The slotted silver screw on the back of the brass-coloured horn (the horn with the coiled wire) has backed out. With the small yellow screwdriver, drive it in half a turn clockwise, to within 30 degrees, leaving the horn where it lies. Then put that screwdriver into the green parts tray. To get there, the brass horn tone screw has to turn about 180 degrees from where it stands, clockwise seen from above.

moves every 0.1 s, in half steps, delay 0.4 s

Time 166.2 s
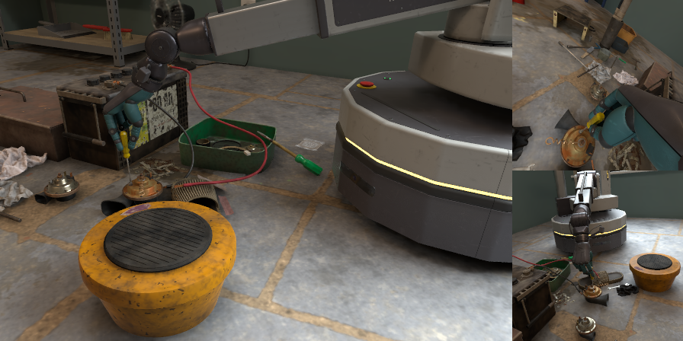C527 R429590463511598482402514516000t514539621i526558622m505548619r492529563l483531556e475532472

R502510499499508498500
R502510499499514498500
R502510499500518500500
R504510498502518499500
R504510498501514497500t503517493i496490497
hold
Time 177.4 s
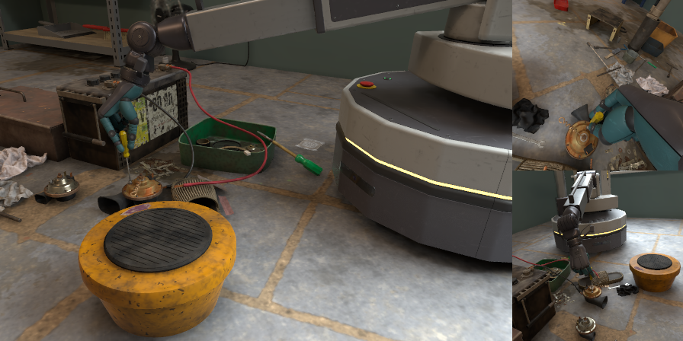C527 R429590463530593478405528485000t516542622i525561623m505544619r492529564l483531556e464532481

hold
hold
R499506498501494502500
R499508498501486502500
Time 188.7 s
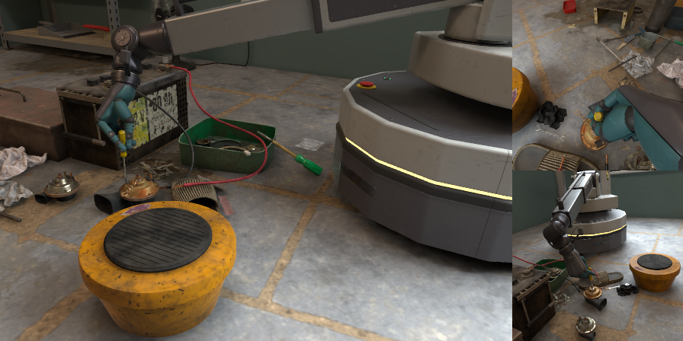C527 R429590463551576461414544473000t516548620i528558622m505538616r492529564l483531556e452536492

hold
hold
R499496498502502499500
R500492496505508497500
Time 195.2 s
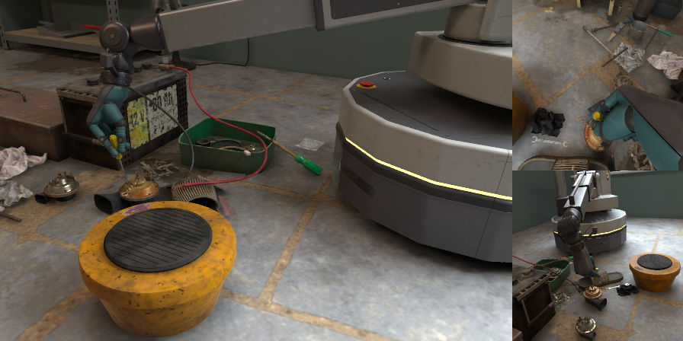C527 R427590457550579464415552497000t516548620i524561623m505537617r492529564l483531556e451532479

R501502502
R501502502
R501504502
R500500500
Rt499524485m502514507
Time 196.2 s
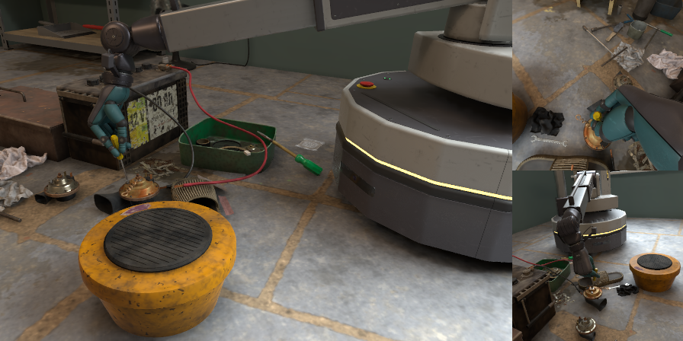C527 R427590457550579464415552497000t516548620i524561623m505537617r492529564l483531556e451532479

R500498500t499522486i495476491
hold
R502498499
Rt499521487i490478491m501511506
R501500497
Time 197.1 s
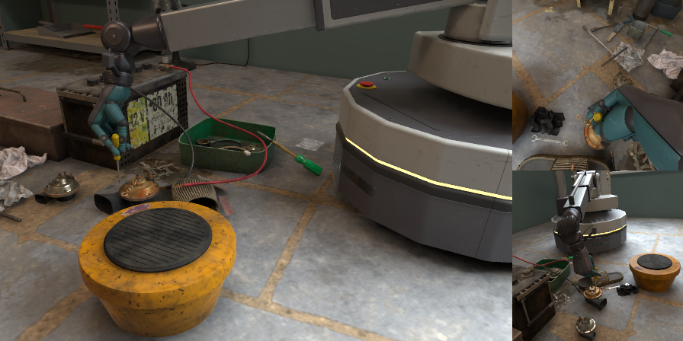C527 R428590457550579464415552497000t515551619i530558622m505540618r492529564l483531556e451532479

R500498500t500516491i490481493
R500496500t500514492i490482493
R500496500t500513493i491482493
R500496500t500512494i490483494
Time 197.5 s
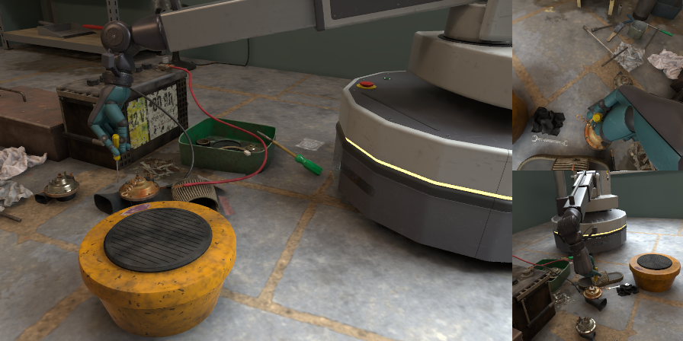C527 R428590457550579464415552497000t515550619i530557622m505539617r492529564l483531556e451532479

Rt502510496i494482494m501512506
Rm502513507
Rt501510496
hold
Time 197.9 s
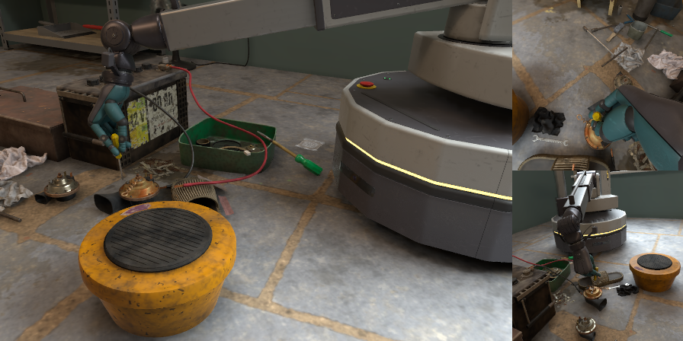C527 R428589457550579464415552497000t515549620i527560622m505538617r492529564l483531556e451531479

R501500502t500510495i495482494m502514507
R504502503
R505502502
R504504503
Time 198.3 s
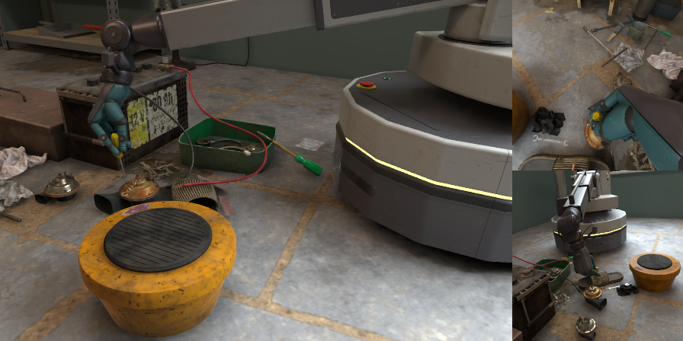C527 R428589457550579464415552497000t516548621i526561623m505537616r492529564l483531556e451531479

hold
R500502500
hold
hold
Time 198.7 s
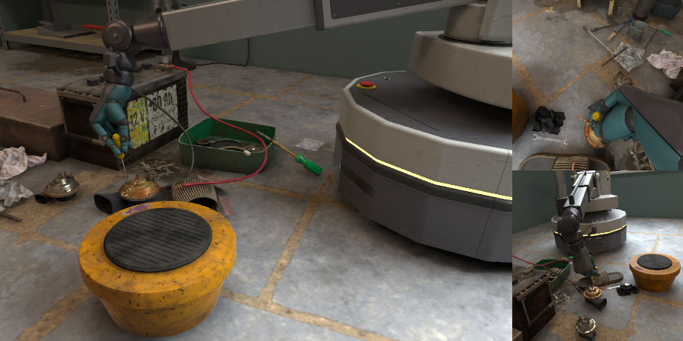C527 R428589457550579464415552497000t516548621i526561623m505537616r492529564l483531556e452531479

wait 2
R498500501
hold
R498502501
hold
R500502500t499511495i496483495
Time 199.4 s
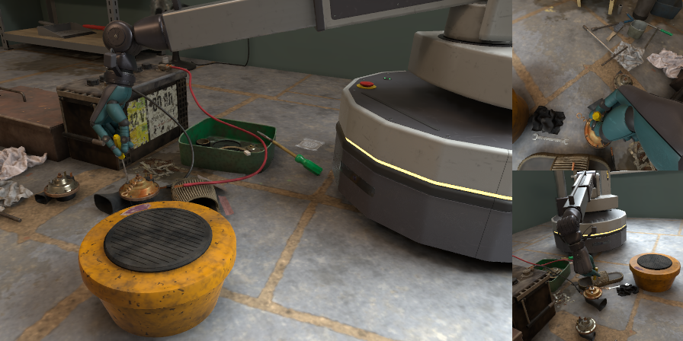C527 R429590457550579464415552497000t516548621i526561623m505537616r492529564l483531556e452532479

R500502500
R500504500
R500504500
hold
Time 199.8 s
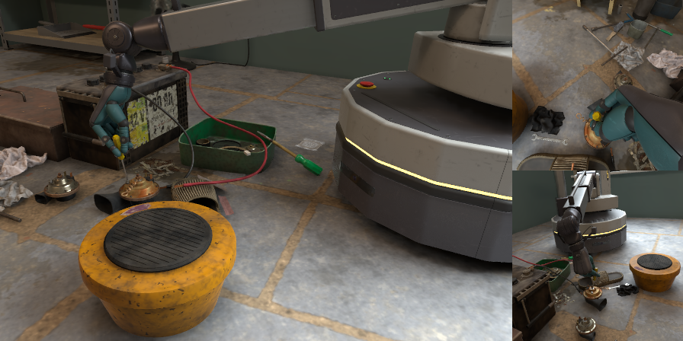C527 R428590458550579464415552497000t516548621i526561623m505537616r492529564l483531556e452532479

R500502500
R500502500
R500504500
hold
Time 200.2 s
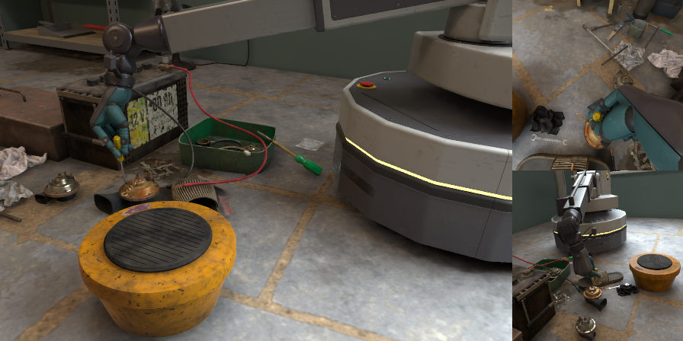C527 R428591458550579464415552497000t516548621i528560622m505538617r492529564l483531556e452533479

R500502500
R500502500
hold
R500502500t499511494i493483494
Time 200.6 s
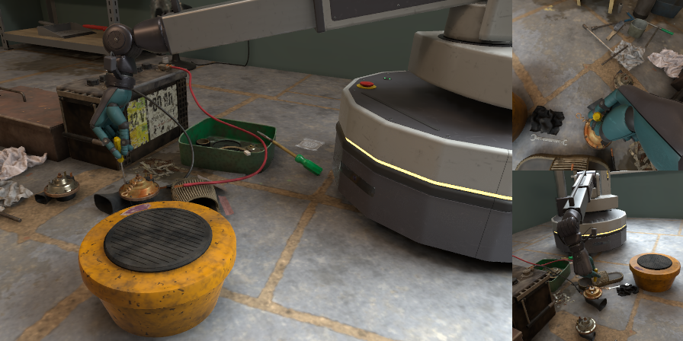C527 R428591458550579464415552497000t516548621i528560622m505538617r492529564l483531556e452533479

hold
R500500500t499512494i493482494
Rt499513493
hold
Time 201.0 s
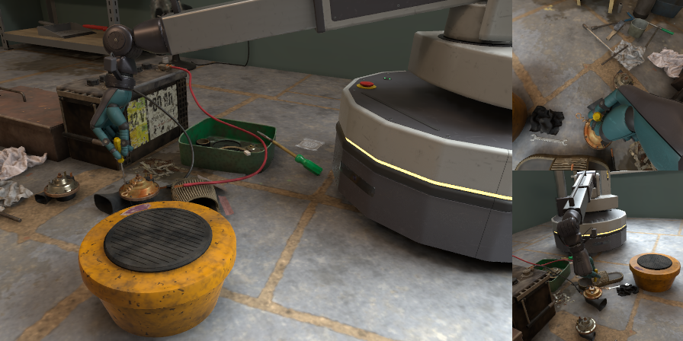C527 R428592458550579464415552497000t516548621i528560622m505538617r492529564l483531556e452533479

hold
hold
hold
R500496500t499511494i493483494
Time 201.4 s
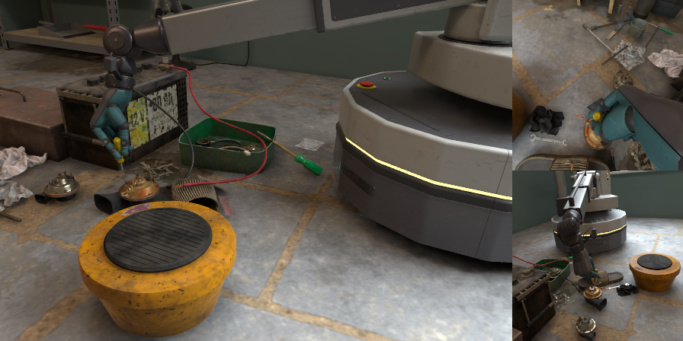C527 R428592458550579464415552497000t516548620i528560622m505538617r492529564l483531556e452533479

R500490500t499509496i494484495
R500488500t499508496i494484495
R500490500t498506497i496485496
R500494500
R500496500t498505498r500501499l500500502
Ri495486496
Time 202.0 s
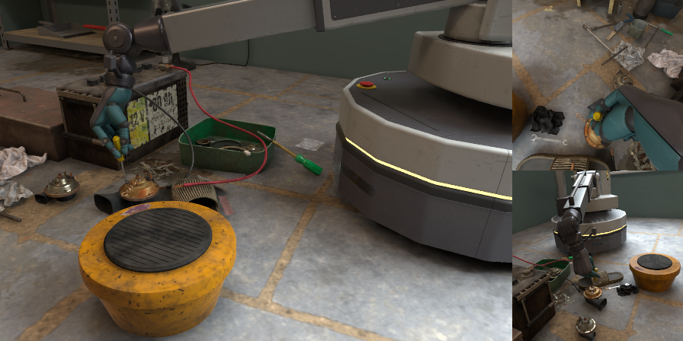C527 R428591458550579464415552497000t516549620i526561623m505538617r492529564l483531556e452533479

Rr499501500l501500503
Rt498505498
Rr499500501
Rl501500502
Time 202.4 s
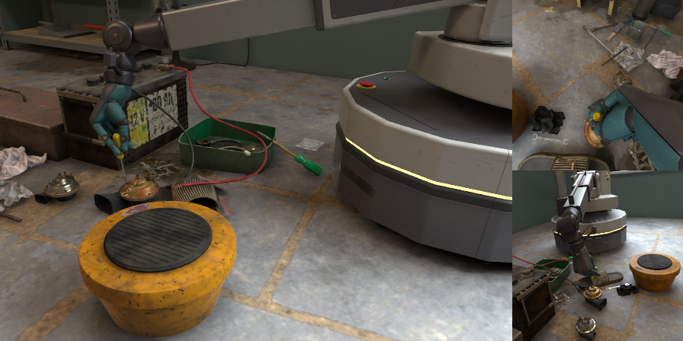C527 R428589458550579464415552497000t516548621i527561623m505538617r492529564l483531557e452531479

R500500504t498504498
R501500506
R501502506l501501502
hold
hold
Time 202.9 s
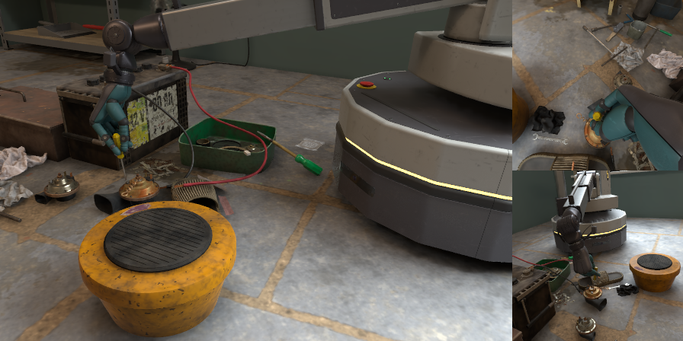C527 R428589458550579464415552497000t517548621i527561623m505538617r492529566l483530559e452531479

R500500500
hold
hold
hold
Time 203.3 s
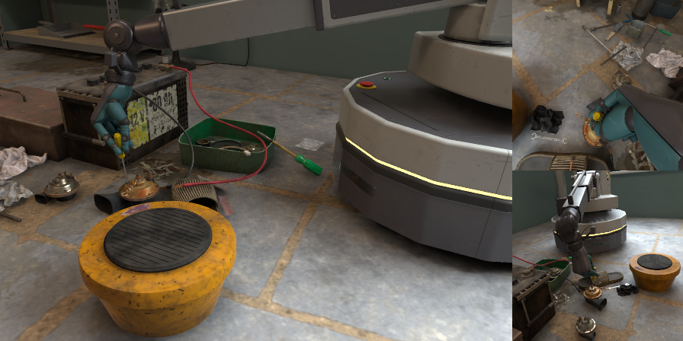C527 R428589459550579464415552497000t517548621i527561623m505538617r492529567l483531560e452531480

R500502500
hold
R500502500
R500502500
R500504500
hold
R500502500
R500504500
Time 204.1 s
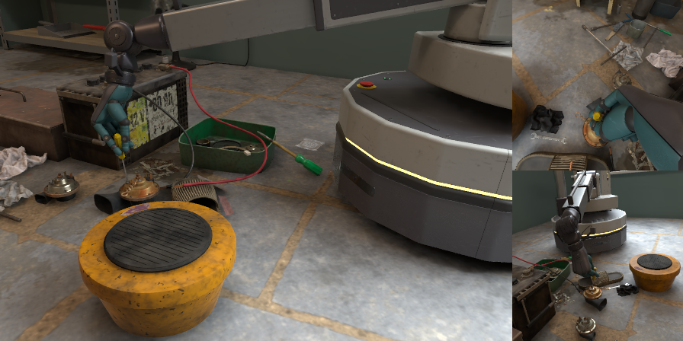C527 R429590459550579464415552497000t517548621i527561623m505538617r492529567l483531560e452532480

R500500500
hold
hold
hold
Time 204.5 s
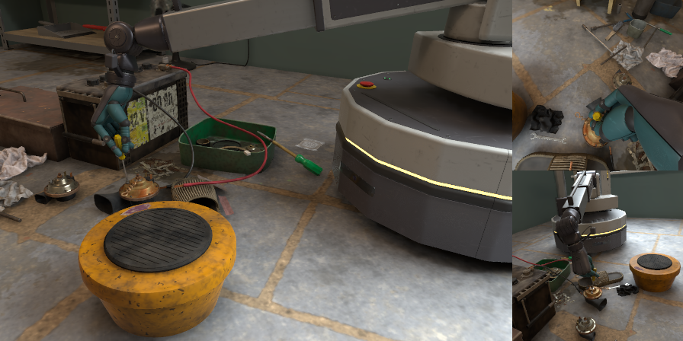C527 R429590459550579464415552497000t517548621i527561623m505538617r492529567l483531560e452532480

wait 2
R499500507493496499500
R500498513486492498500
R499498516483488498500
R499500516481486499500
R499500516481486499500
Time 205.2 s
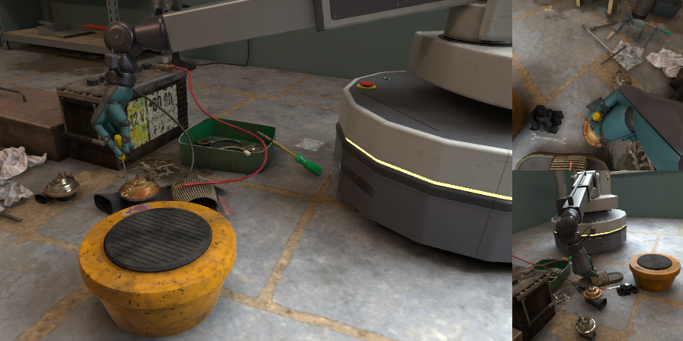C527 R429590459550579464415552497000t517548621i527561623m505538616r492529567l483531560e452532480

R498500514484488499500
hold
R499500503497498499500
hold
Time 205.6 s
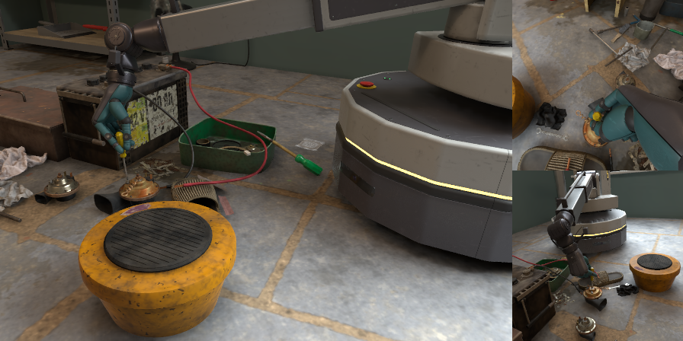C527 R429590461553575460416552486000t517548621i527561623m505538616r492529567l483531560e450535488

hold
hold
R500502500500490500500
R500504500500480500500
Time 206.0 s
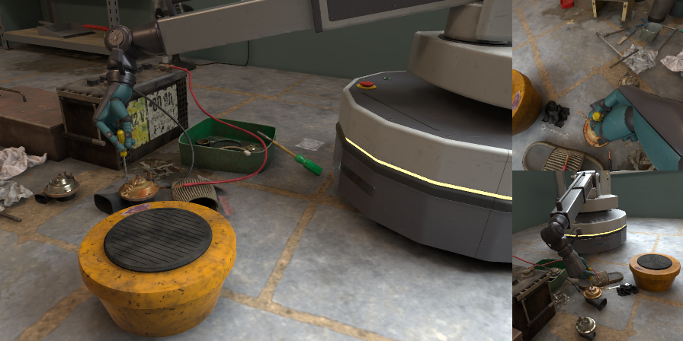C527 R429590463556571457417551476000t517548621i527561623m505538617r492529567l483531560e448536493

R498504501500478500500
R500504500500478500500t498506497r500500499l501500501
R500504500502486499500t498507497r500500498l501500500
R500502500t497508496i495485496r500500497l501500499
Rl501500498
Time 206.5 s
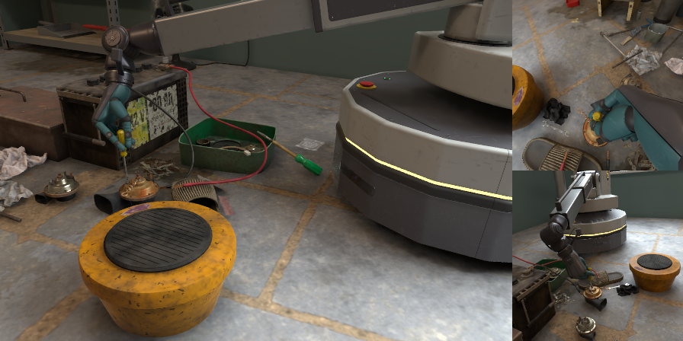C527 R429590464559571461419551470000t517548621i527561623m505538616r492529567l483531560e446537493

Rr500500497
hold
hold
R502504499501500502500t498513494i495483495
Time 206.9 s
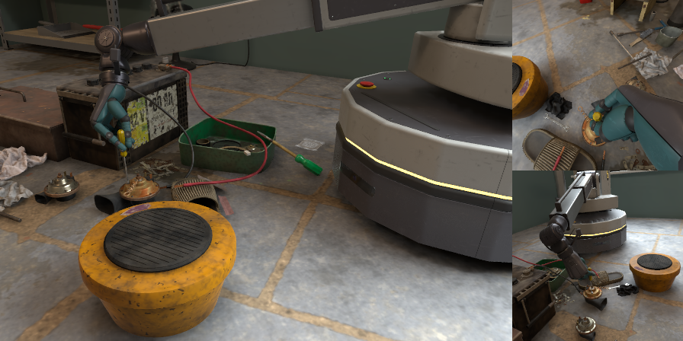C527 R428590464562571468423551462000t517547621i527561622m505538617r492529566l483531559e443537492

R502504499504502507500t499516491i494481493m501511506
R502504499506502512500t498517491
R502504499507502514500
R502506499509504513500l501500500
R502506499509504513500
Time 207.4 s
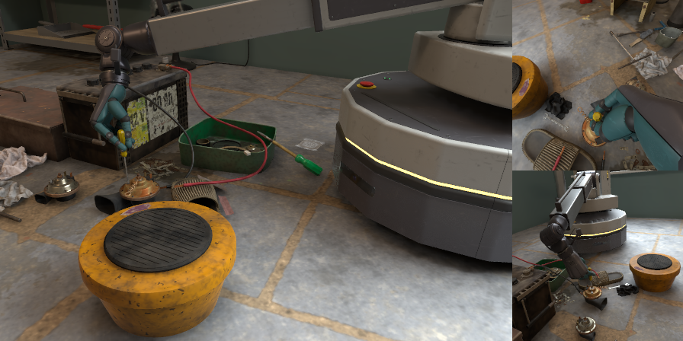C527 R429590464562572468422550463000t517548621i527560622m505538616r492529564l483531557e443536492

R502504499508502511500
hold
Rm501512507
hold
